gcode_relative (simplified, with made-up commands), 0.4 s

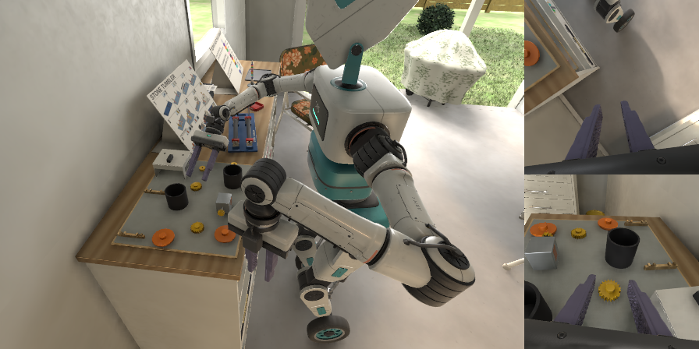R 545 -46 55, 34 75 -57, 91 -41 0, 54. L 340 430 177, 0 0 -100, -82 57 0, 32. Base. Camera 372 787 750, -6 -77 -64, -100 6 2

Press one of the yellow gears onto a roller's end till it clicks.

T1 G91 G1 X0.6 Y1.1 Z-2.3
